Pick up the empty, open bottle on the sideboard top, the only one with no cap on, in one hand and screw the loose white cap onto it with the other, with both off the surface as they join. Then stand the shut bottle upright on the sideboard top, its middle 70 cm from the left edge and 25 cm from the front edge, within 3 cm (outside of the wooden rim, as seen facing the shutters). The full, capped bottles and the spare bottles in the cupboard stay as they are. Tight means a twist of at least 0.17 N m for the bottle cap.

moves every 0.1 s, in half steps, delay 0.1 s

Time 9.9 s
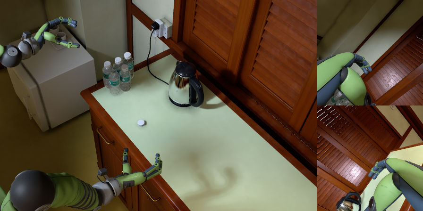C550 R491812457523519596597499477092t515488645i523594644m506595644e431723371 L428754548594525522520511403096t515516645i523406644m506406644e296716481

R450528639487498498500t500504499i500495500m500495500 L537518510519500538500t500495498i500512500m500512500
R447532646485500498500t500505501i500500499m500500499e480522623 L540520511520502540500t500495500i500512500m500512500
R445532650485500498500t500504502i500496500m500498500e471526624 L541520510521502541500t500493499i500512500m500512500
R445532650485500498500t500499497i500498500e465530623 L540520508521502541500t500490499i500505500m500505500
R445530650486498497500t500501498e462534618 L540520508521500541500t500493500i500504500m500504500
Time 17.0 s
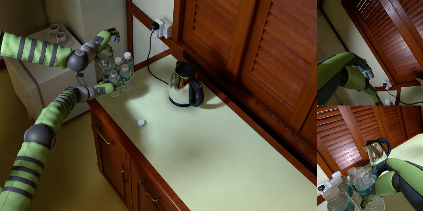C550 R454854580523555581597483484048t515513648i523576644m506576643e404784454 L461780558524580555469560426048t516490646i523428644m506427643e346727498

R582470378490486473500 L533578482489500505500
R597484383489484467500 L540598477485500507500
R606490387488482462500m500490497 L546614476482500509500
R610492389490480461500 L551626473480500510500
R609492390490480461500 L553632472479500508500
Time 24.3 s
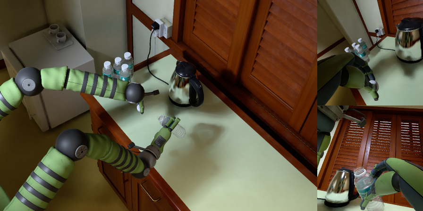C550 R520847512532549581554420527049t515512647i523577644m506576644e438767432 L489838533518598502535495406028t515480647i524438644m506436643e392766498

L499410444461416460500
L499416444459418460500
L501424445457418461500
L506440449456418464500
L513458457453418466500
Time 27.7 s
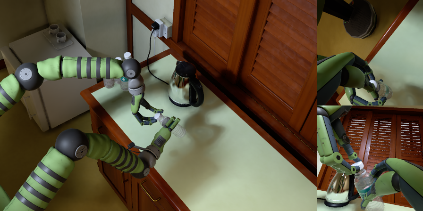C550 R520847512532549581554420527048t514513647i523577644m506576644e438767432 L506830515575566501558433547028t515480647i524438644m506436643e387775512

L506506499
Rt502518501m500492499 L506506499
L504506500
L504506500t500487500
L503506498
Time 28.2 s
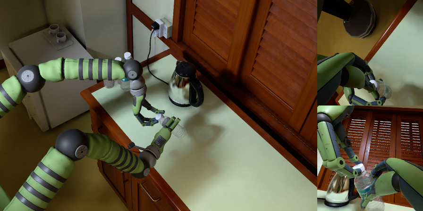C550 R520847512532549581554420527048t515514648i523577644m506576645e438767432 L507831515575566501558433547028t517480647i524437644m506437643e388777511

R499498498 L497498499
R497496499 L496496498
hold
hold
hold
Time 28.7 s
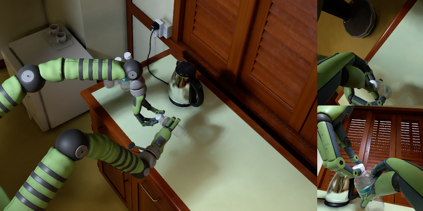C550 R520847512532549581554420527048t515513648i523577644m506576645e438767432 L507831515575566501558433547028t516480647i524438644m506437643e388777511

hold
Lt500484500i498510497m500505498
Lt501474499i497515495m500508497
L497498499502502499500t501473499
L499498498516518499500t502472499i498517495m500510497
L499500498537538498500t502473499m500510496
L501500497560562498500
L501500497578580496500
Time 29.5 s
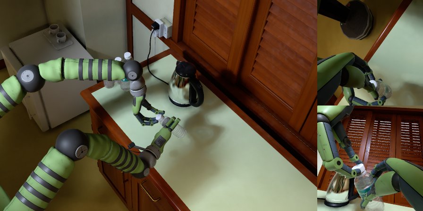C550 R520847513532549581554420527048t515513648i523577644m506576645e438767432 L507831515576565500560430538027t515479647i523438644m506436644e388776511

L501498497587592496500
L502498499592596497500
L501498497594598496500
L501498497596598495500
L501498497596598495500
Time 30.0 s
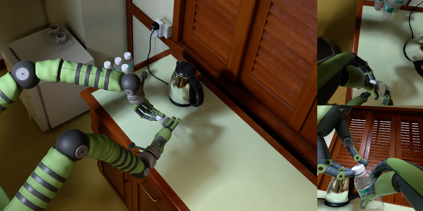C550 R520847512532549581554420527048t515513648i522577644m506576645e438767432 L508831515575566492558429459027t515479647i524438644m506436644e386767507

L500498496594598496500
L500498496594596496500
L500500496594596496500
L500500496591596495500
L500500496591594495500
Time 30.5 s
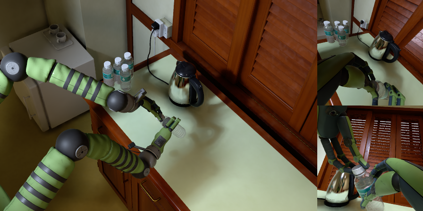C550 R520847512532549581554420527048t515514648i522577644m506576645e438767432 L508831514570571487506476403027t515479647i524438644m506436644e379756506

L500502496588592495500
L499504494587592496500e470516549
L498502497585592497500
L498502497587592496500e462548580
L498500497586592494500
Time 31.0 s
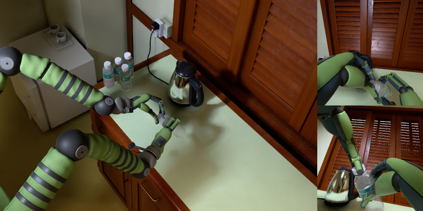C550 R520847512532549581554420527048t515514648i522577644m506576645e439768432 L507832514563577490447533422027t515479647i524438644m506436644e373754511

L500502496587594493500
L499502498587594493500
L499502498588594495500
L498502501588594495500
Rt503519500i498483496 L499500506590594494500e475684593
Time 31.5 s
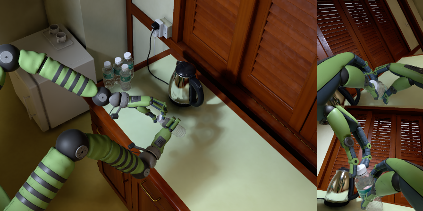C550 R520847512532549581554420527048t513513647i523576644m506575645e439768432 L507832513561579498421561507027t515479647i524438644m506436644e364771530

L498500513590594494500
L498498515590596494500
L500498514590598494500t504473499
R497496499 L499500510590600494500
L499500506590600494500
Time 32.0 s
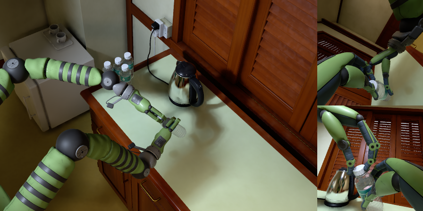C550 R520847512532549581554420527049t513512647i522576644m506576645e439768432 L507832514564576507453532583027t515479647i524438644m506436644e368799537

L499500503591600495500
L500500500591598495500
L502498499592598497500
L502498499591596498500
R497496499 L502496499586590498500
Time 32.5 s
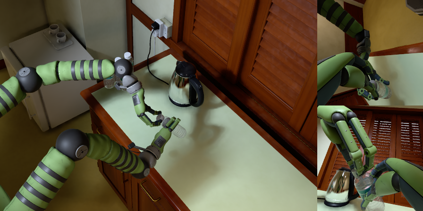C550 R520847512532549581554420527049t514512647i522576644m506576645e439768432 L507832515572569507518472594027t516479647i524438644m506436644e383794524

L502496499577582499500e557474432
Rt504520501m500492497 L502496499569572497500
L502498499560562498500
L502498499551552499500
L502500499544544499500
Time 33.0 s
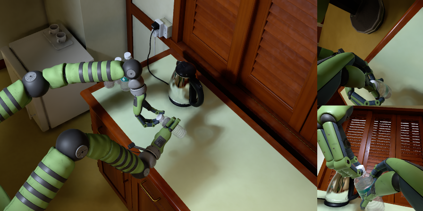C550 R520847513532549581554420527048t516512647i522576644m505575645e439768432 L508832515575566502555436554027t519479647i523438644m506437643e389790517

L502500496537538498500t497472498
L502500499531532497500
Rt499519501m501494499 L501500497522524498500
L502500499516518499500t495472499
L501500497512512500500
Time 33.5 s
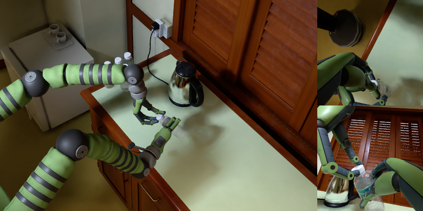C550 R520847513533549581554420526048t517513648i521576644m505575644e439768432 L508832515576565499564426521026t520479647i523438644m506438643e390786514

R498496497 L502500496509510499500
L502500496509510499500t494473498
Rt498519500i500483497
L502500499506506499500
hold
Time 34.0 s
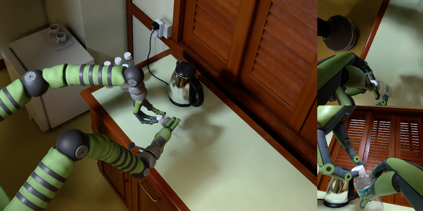C550 R520847512533549581554420526047t517513648i521576644m506574645e439768432 L508832515575566497565425511027t518479647i523438644m506438644e390785514

hold
hold
Rt499516500i500486497m500496499
Rt499506500i500494499m500498499
Rt500499500i500501500m500501500
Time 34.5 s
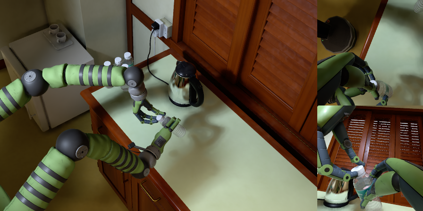C550 R520847512533549581554420526047t516513647i522577645m506574645e439768432 L508832515576565498565425508027t517479647i523438644m506437644e390785514

Rt500499500i500501500
Rt501497500i500502500m500503500 L502498496
Rt500497500i500502500m500503500
Rt500495500i500504500m500506500
Rt500488498i501509499m500509499 Lt505474499i497514494m499511495
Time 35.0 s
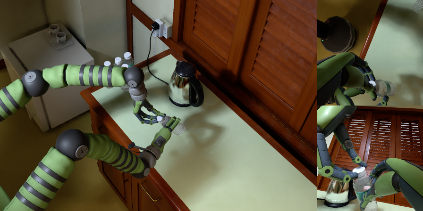C550 R520847512532549581554420527053t516510647i521580645m506577645e439767432 L508832515576565498565425508026t510478646i524439644m507436644e390785514

Rt500488497i502510498m500508499
Rt500490497i501504499
Ri501498500
R498500504503496505500 Lt506473499i498514495
R496504512508492509500
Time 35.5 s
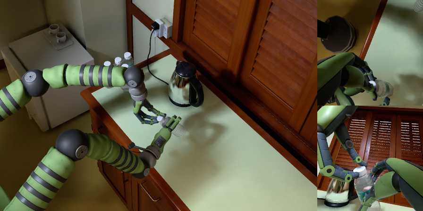C550 R520847513532549581554420527073t515498644i523586644m506586644e439767432 L508832515576565497565425509026t512479646i523439644m506437643e390785514

R496504512508492509500
hold
R498500504
hold
hold
hold
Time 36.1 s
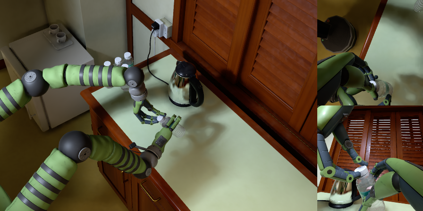C550 R519847515527547584556422526073t515497644i523585644m506586644e441769431 L508832515576565497565425509026t514479647i523439644m506437643e390785514

hold
hold
R497498499
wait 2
Rt500504501i500495500m500496500
Rt500510501i500490500m500490500
Rt500512502i500488500m500488500
Rt499512501i500488500m500488500
Rt500503500i499498499m500500499
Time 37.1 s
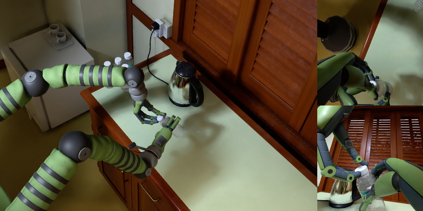C550 R519848515527547584556422526058t515505646i524577645m506577644e441769431 L508832515576565497565425509026t515479647i523439644m506437643e390785514

Rt500513502i499493498m500498498
Rt501523503i498486496m500494497
Rt501527503i498482496m500491498
Rt502525501i498480495m500489497
Rm500488497
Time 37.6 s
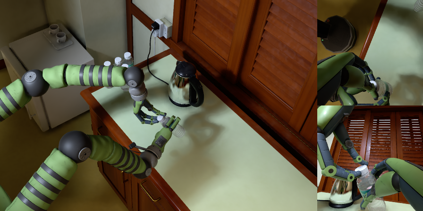C550 R519848515527547584556422526049t515513648i523577644m506577643e441769431 L508832515576565497565424509026t515479647i523439644m506437643e390785514

hold
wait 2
Lt502484500i499509497m500506498
Lt500497501i500502500m500501500
Lt500501500i500499500m500499500
Lt500501500i500499500m500498500
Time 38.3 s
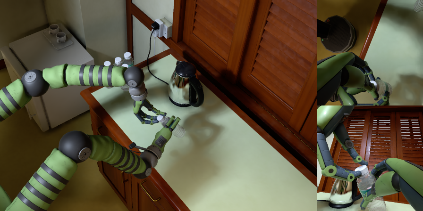C550 R519848515527547584556422526049t514512647i523576644m506576643e441769431 L508832515576565497565424509027t516480647i523439644m506438643e390785514

Lt500501500i500498500m500497500
R497498499501500502500m500490498 Lt500501500i500497500m500497500
Lt500507500i500492500m500493500
Lt500509499
hold
Lt500502500i500498500
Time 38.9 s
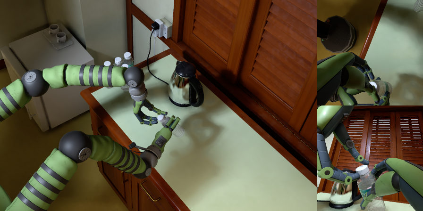C550 R519848515527547584557422526049t515513647i523576644m506576644e441769431 L508832515576565497565425509043t515488646i523431644m506430643e390785514

L493492500
L481480500
R501498497 L463462502
R507496493502504503500 L444442504e456470539
R519496488503508508500 L430426508
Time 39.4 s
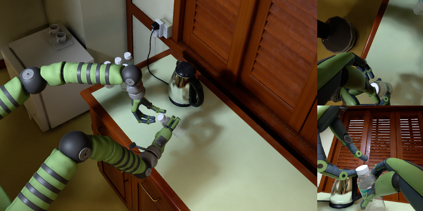C550 R519848515526547584557422526049t515513647i523576644m506576644e441769431 L505829515576565498565424509047t515490646i523429644m506429643e388783515

R532496480504514514500 L422418518
R544494473505520520500 L423418524
R558494464508524528500t503520501 L431426526
R566492459508528532500 L442438524
R571492456509530534500e519488477 L455452518
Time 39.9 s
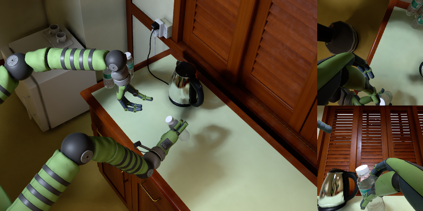C550 R528847509531548582571431514048t516514648i523576644m506576644e444767427 L490813520576565498565424509047t515490646i523429644m506429643e373773525

R575492454509532534500 L469466515
R573492455509532534500 L481480507
R575496454509534534500
R576500453509534534500
R578508452509534534500
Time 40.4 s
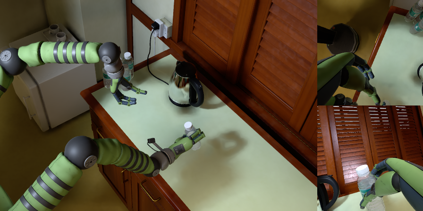C550 R542847501536550579585447495047t516514648i523576644m506576644e447765423 L487809521576565497565425509047t515490646i523429644m506429643e370770526

R583518451510532536500
R580530450509530534500t500519500i499482496
R574538456507528531500e527538498
R563542461506524525500e523542502
R549536469504518518500e518540506
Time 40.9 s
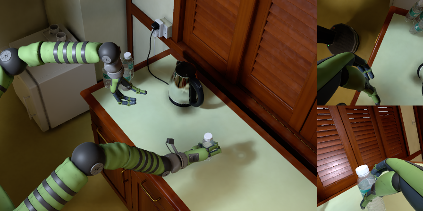C550 R558852492540555574591469474048t515513648i524576644m506576644e452768419 L487809521576565497565425509047t515490646i523429644m506429643e369770526

R533528477503512512500
R518516487
R507506493
hold
hold
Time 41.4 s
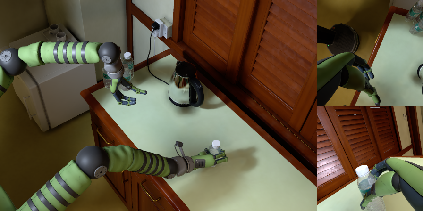C550 R564857489540556572591476468048t515513648i524576644m506576644e455772420 L487809521576565497565425509047t515490646i523429644m506429643e369770526

Rt502518500m499491497
hold
hold
R499502498
R499506498499500498500
R499508498498500497500
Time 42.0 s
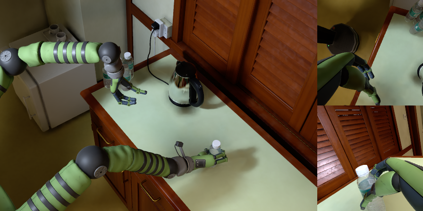C550 R564857489541556572591476468049t515512647i524576644m506576644e455773420 L487809521576565497565425509047t515490646i523429644m506429643e370770526

R499510498
R499510498498500497500
R498510497
R498510497
R498510497
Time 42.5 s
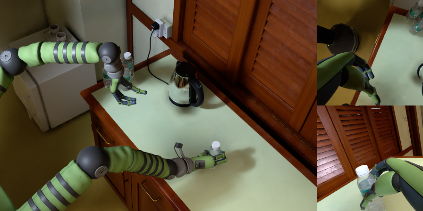C550 R564859489542556571591473468049t515512647i524576644m506576644e455775421 L487809522576565497565425509047t515490646i523429644m506429643e370770526

R499512498
R499512498
R497512499
R497498499
hold
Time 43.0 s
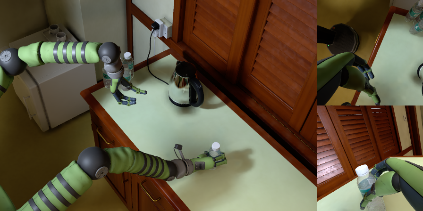C550 R565861488542556571591473468049t516513647i524577644m506576644e456776421 L486809521576565497565425509047t515490646i523429644m506429643e370770526

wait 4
Rt501513501i498487498m500494499
Rt500504501i500496500m500498500
Rt500499500i500501500m500501500
Rt500498500
Rt500499499i500501499m500501499
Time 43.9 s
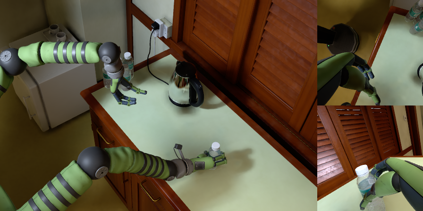C550 R564861489542556571591473468052t516511648i524578645m506578645e455776421 L487809521576565497565425509047t515490646i523429644m506429643e370770526

Rt500498500i500501500m500502500
Rt500493499i500505500m500505500
Rt499485497i499511499m500511499
Rt499481495i499513499m500512499
Rt499489497i499506500m500506500
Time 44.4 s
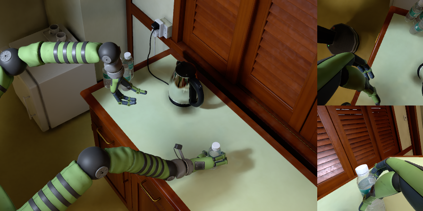C550 R564861489542557571591473468068t516502646i524585644m506584644e455776421 L487809522576565497565425509047t515490646i523429644m506429643e370770526

hold
Ri500498500
R498494497
R496490490
R494480478
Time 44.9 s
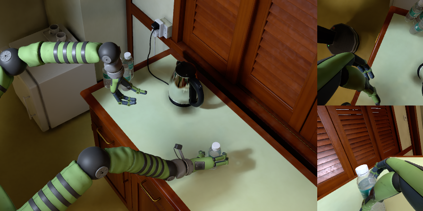C550 R564861488542557571591473468085t515491643i523591644m506590644e455776421 L487809522576565497565425509047t515490646i523429644m506429643e369770526

R491468463
R488454446
R486440431
R485426422
R483412423
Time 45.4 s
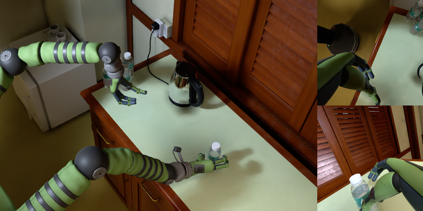C550 R562852478542556571591473468085t515491643i523591644m506590644e455764414 L487809521576565497565425509047t515490646i523429644m506429643e370770526

R484408428
R485412438
R487424449
R490440461e482456467
R492456472
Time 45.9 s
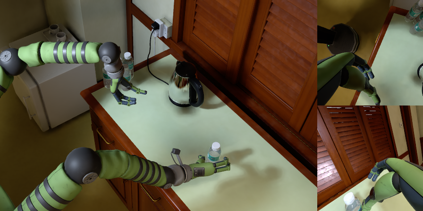C550 R560837467542556571591473468085t515491643i523591644m506590644e452751404 L487809521576565497565425509047t515490646i523429644m506429643e370770526

R494472483
hold
R498492497
hold
hold
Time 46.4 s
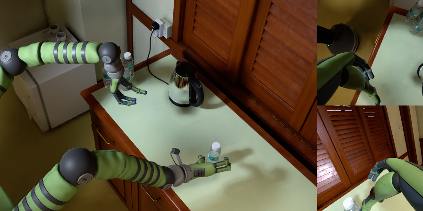C550 R560833464542557571591473468085t515491643i523591644m506590644e450747400 L487809521576565497565425509047t515490646i523429644m506429643e370771526

hold
hold
hold
hold
hold
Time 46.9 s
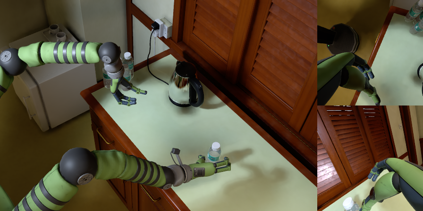C550 R560833464542556571591473468085t515491643i523591644m506590644e450747400 L487809521576565497565425509047t515490646i523429644m506429643e370771526

hold
hold
hold
hold
hold
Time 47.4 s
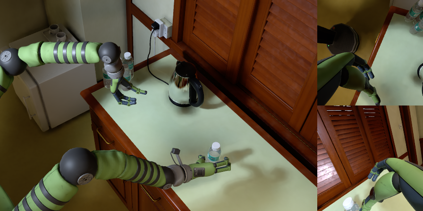C550 R560833464542556571591473468085t515491643i523591644m506590644e450747400 L487809521576565497565425509047t515490646i523429644m506429643e370770526

done
